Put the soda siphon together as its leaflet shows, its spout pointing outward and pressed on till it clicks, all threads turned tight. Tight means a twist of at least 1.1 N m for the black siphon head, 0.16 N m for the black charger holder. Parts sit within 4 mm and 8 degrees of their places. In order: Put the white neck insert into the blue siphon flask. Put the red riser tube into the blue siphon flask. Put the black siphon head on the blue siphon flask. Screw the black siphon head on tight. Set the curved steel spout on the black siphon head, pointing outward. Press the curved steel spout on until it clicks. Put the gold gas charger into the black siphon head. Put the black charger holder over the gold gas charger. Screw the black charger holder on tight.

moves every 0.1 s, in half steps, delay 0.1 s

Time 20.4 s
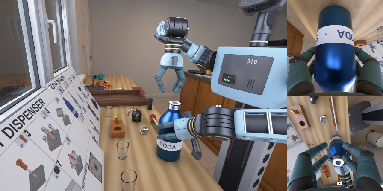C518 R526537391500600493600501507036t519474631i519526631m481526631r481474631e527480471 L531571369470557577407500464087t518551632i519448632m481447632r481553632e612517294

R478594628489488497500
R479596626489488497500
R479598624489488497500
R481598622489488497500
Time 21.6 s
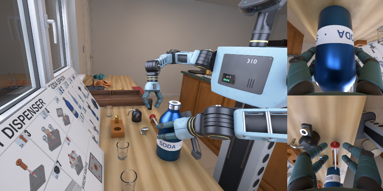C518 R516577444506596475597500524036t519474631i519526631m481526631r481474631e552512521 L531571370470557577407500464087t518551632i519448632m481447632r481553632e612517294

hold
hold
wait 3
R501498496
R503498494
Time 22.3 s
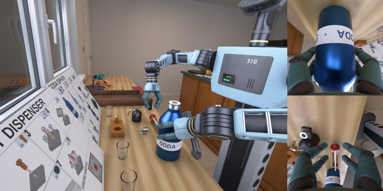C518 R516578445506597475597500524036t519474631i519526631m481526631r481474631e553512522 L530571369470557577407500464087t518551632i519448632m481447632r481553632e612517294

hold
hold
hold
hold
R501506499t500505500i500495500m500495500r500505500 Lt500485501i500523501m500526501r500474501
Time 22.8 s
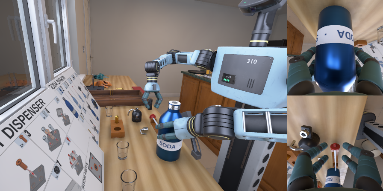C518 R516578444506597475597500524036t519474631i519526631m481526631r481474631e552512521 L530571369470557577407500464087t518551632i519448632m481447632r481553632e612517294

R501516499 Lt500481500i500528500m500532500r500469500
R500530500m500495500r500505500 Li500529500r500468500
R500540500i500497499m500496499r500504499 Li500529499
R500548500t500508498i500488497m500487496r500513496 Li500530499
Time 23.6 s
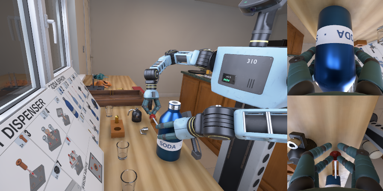C518 R516589444507597475597500524009t519486629i519511628m481511628r481489628e550512520 L531571369470557577407500464086t518550632i519448632m481447632r481552632e612517294

R501520499
R501512499
hold
hold
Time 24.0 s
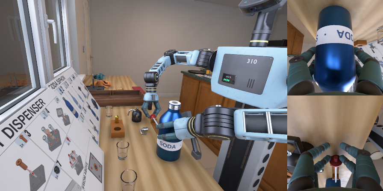C518 R515593444506597475597500524023t519480631i519519631m481519631r481481631e549512519 L531571369470557577407500464086t518550632i519448632m481447632r481552632e612517294

Rt500504500i500495500m500496500r500504500
hold
Rt500504500i500495500m500496500r500505500
Rt500504500i500495500m500496500r500505500
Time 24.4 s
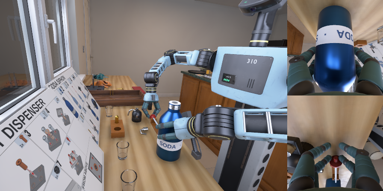C518 R516593444506597475597500524017t519483631i519516631m481516631r481483631e548512519 L531571369470557577407500464086t518550632i519448632m481447632r481552632e612517294

Rt500504500i500495500m500496500r500505500
Rt500504500i500495500m500496500r500505500
Rt500504500i500495500m500496500r500505500
Rt500504500i500495500m500501500r500499500
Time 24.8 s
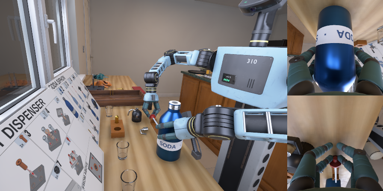C518 R516593444506597475597500524007t519488631i519511631m481513631r481488631e548512519 L531571369470557577407500464086t518550632i519448632m481447632r481552632e612517294

Rt500504501i500495500m500501500r500499500
Rt500504501i500496500
Rt500505500i500497500
Rt500503498i500494498m500494498r500507498
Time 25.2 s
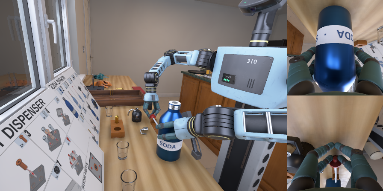C518 R516593444506597475597500524000t519492632i519506632m481514631r481487631e548512519 L531571369470557577407500464086t518550632i519448632m481447632r481552632e612517294

Rt500509495i500485493m500484494r500516494
Rt500503498i500493497m500492498r500508498
Rm500494498
hold
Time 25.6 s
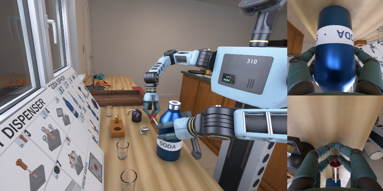C518 R516593444506597475597500524000t519493631i519505631m481512631r481489631e548512519 L531571369470557577407500464086t518550632i519448632m481447632r481552632e612517294

hold
R503490500t500503499
R503478500i500495498
R506456497500494500500
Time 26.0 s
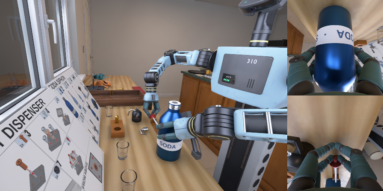C518 R516592444506597475597500524000t519493631i519505631m481512631r481489632e549512519 L531571369470557577407500464086t518550632i519448632m481447632r481552632e612517294

R510436493500486500500
R521410481500466500500t500502498i500496497
R533390471500446500500
R546370461500424500500
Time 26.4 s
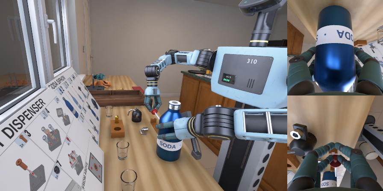C518 R517581442509597476594500534000t519492631i519505631m481512631r481489632e550512520 L531571369470557577407500464086t518550632i519448632m481447632r481552632e612517294

R554358455500408500500t500502499i500496498
R551352455503398503500
R541350459506396506500
R512352464512404519500
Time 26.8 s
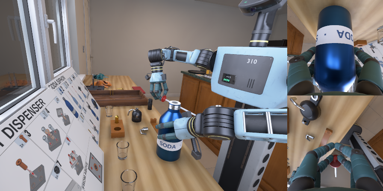C518 R525559436517597483566501575000t519492630i519505630m481512631r481489632e545507517 L531571369470557577407500464086t518550632i519448632m481447632r481552632e612517294

R482356467516416532500
R450362466520430549500e456424430 Li499530499m499533499r499470499
R427366461517442560500e468420432
R417368454514450566500
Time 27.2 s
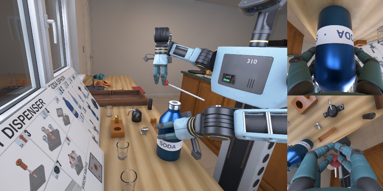C518 R521536431503600498526501597000t519492630i519505630m481512631r481489632e537497507 L531571369470557577407500464086t518550632i519448632m481447632r481552632e612517294

R416368446510456568500
R422366437505460565500
R430368428500462564500
R454380415496464562500
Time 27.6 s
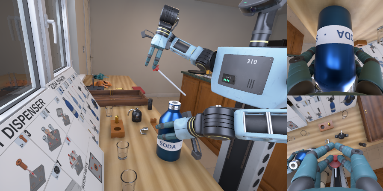C518 R507515423468595499501501600000t519492630i519505630m481512631r481489632e533486497 L531571369470557577407500464086t518550632i519448632m481447632r481552632e612517294

R483396401495466561500e501444446
R522416386492470564500
R556432377489474567500i500497498
R582438373485480571500
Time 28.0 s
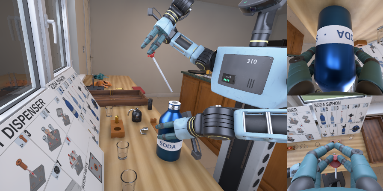C518 R503499407439579489483500599000t519492630i519505630m481512631r481489632e533477488 L530571369470557577407500464086t518550632i519448632m481447632r481552632e612517294

R597438377484488573500
R603436385482492571500e542422386
R602438398482496566500e556424385
R587448420484496551500e564434409
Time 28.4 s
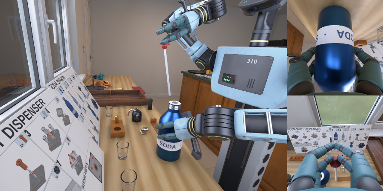C518 R517488387414548480477499597000t519492630i519505630m481512631r481489632e536465472 L531571369470557577407500464086t518550632i519448632m481447632r481552632e612517294

R565460443488498539500e562446435
R537476469e546464463
hold
hold
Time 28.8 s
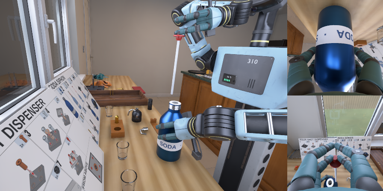C518 R527481377407528477476500597000t519492630i519505630m481512631r481489632e546456459 L531571369470557577407500464086t518550632i519448632m481447632r481552632e612517294

hold
Lt501482500i499530499m499533499r499470499
R501500501 Li499530499m499533499r499470499
R504500496i500496499 Li499530499m499533499r499470499
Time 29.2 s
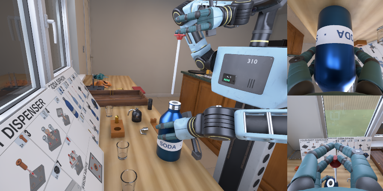C518 R527481377407527477476500597000t519492630i519505630m481512631r481489632e547455459 L531571369470557577407500464086t519550632i519448632m481447632r481552632e612517294

R505502486 Li499530499m499533499r499470499
R506506473 Li499530499m499533499r499470499
R509510462
R510516463
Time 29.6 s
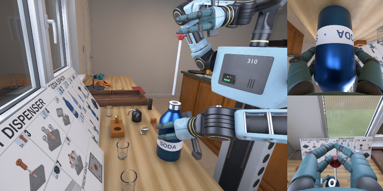C518 R528482374407527477476500597000t519492630i519505631m481512631r481489632e548455456 L531571369470557577407500464086t519550632i519448632m481447632r481552632e612517294

R508524474
R505530489
R503534497
R500542500
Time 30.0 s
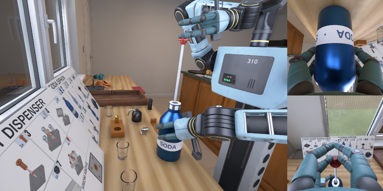C518 R529485370407527477476500597000t519492630i519505631m481512631r481489632e548455451 L531571369470557577407500464086t519550632i519448632m481447632r481552632e612517294

R499556501
R500576503
R500594503
R500608503500500500500e500514459
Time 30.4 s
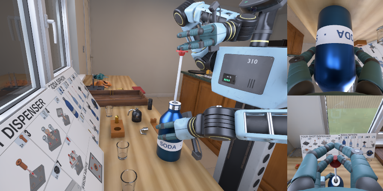C518 R529495370407527477476500597000t519492630i519505631m481512631r481489632e547457448 L531571369470557577407500464086t519550632i519448632m481447632r481552632e612517294

R501616501e513510452
R502618504e511516445
R502618504e503528439
R500614503
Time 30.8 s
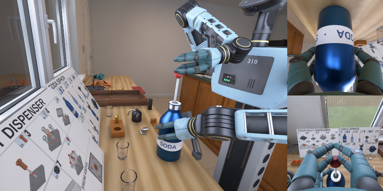C518 R529514370406526477476500597000t519492630i519505631m481512631r481489632e547459440 L531571369470557577407500464086t519550632i519448632m481447632r481552632e612517294

R500610503
R500594503i500497498
R502572504
R502550504
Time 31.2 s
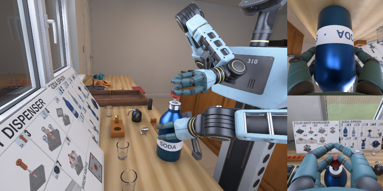C518 R529531370406526477476500597000t519492630i519505630m481512631r481489632e547466430 L531571369470557577407500464086t519550632i519448632m481447632r481552632e612517294

R500534503
R500522503
hold
hold
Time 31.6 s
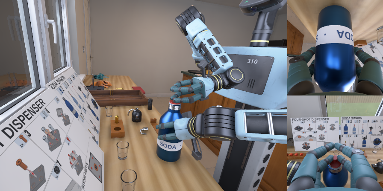C518 R529537370406527477476500597000t519492630i519505630m481512631r481489632e546469426 L531571369470557577407500464086t519550632i519448632m481447632r481552632e612517294

hold
Rt500501499m500494498
Rt500497500i500502500m500497499r500503498
Rt500490501i500510501m500503500r500496499
Rt500487501i500516501m500507500r500492499
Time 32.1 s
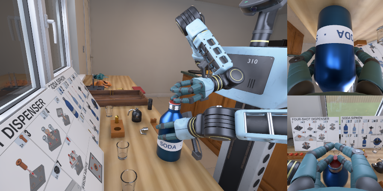C518 R529537370407527477476500597000t519491630i519506630m481513631r481489631e546469426 L531571369470557577407500464086t519550632i519448632m481447632r481552632e612517294

Rt500489501m500508500r500491500
Rm500507500
Rt500498500m500505500r500495500
Ri500501500m500504500r500499500
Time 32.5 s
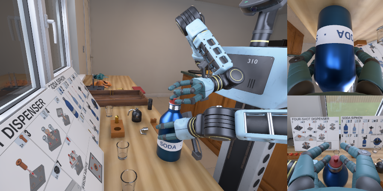C518 R529537370407527477476500597026t519478631i519521631m481520631r481480631e546469426 L531571369470557577407500464086t519550632i519448632m481447632r481552632e612517294

Rt500501500
Rm500501500
Ri500499500m500498500
Rt500501500
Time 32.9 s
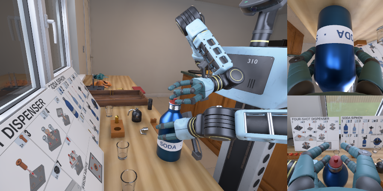C518 R529537370407527477476500597026t519479631i519521631m481523631r481480631e546469426 L531571369470557577407500464086t519550632i519448632m481447632r481552632e612517294

hold
hold
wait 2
R499500504
R499502507
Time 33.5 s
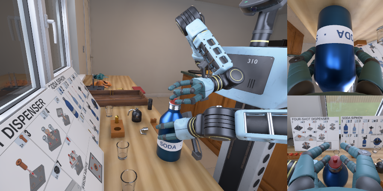C518 R529537370407527477476500597025t519480631i519520631m481520631r481480631e546469426 L531571369470557577407500464086t519550632i519448632m481447632r481552632e612517294

hold
hold
R500500503
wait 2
R502494504
R504486504
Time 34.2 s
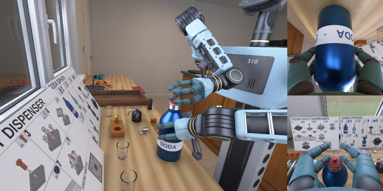C518 R529537370407527477476500597025t519480631i519520631m481520631r481480631e546469426 L531571369470557577407500464086t519550632i519448632m481447632r481552632e612517294

R513472507
R517460514501500496500
R514456532505500483500
R501460554510500466500t500494500i500506500m500506500r500494500
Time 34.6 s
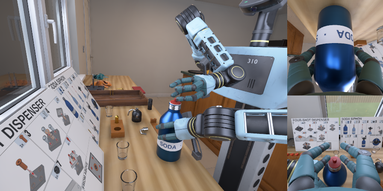C518 R531534371407528477476500597025t519480631i519520631m481520631r481480631e546467428 L531571369470557577407500464086t519550632i519448632m481447632r481552632e612517294

R474474580515498443500t500482500i500518500m500518500r500482500
R450490599521492426500t500474500i500526500m500526500r500474500
R436516611527480416500
R432540612530468413500
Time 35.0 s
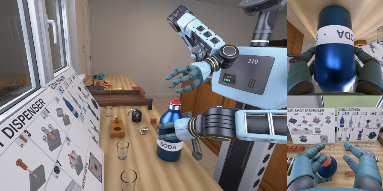C518 R528529382418553479475499597054t519464632i519534632m481534632r481466632e538465451 L531571369470556577407500464086t519550632i519448632m481447632r481552632e612517294

R432562606534458414500
R433576602537450420500
R433584599542444424500
R433588597543440431500
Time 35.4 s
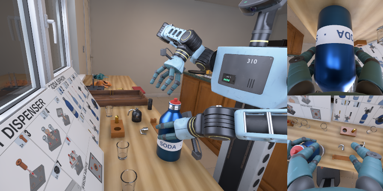C518 R518539399456588481455497589078t519453631i519547631m481547631r481453631e530479484 L531571369470557577407500464086t519550632i519448632m481447632r481552632e612517294

R436592596544432445500e491556527
R437592595537424461500e492546517
R440594598528412477500e498548526
R442592599517404488500e505548535
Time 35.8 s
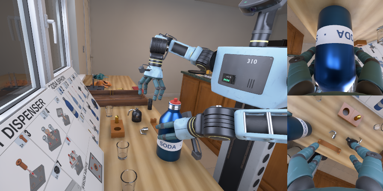C518 R508554415494600494425499567078t519453631i519547631m481547631r481453631e529490492 L531571369470557577407500464086t519550632i519448632m481447632r481552632e612517294

R443590598508400497500e514548546
R446584592503404500500e517542543
R457570575501420501500
R468552555501440501500
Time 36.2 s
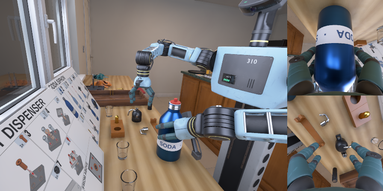C518 R499568431501600500402501520078t519453631i519547631m481547631r481453631e531498499 L531571369470557577407500464086t519550632i519448632m481447632r481552632e612517294

R482530533501464501500 Lt499482500r501471499
hold
hold
hold
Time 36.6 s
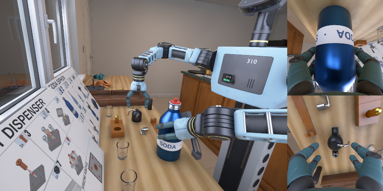C518 R495575438500600500400500493078t519453631i519547631m481547631r481453631e532501502 L531571369470557577407500464086t518550632i519448632m481447632r481552632e612517294

hold
hold
hold
hold
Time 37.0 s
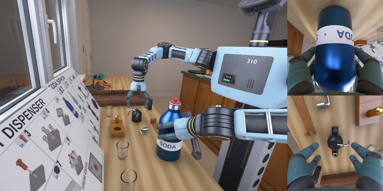C518 R495575438500600500400500493078t519453631i519547631m481547631r481453631e532501502 L531572369470557577407500464086t518550632i519448632m481447632r481552632e612517294

R501498496
hold
hold
hold
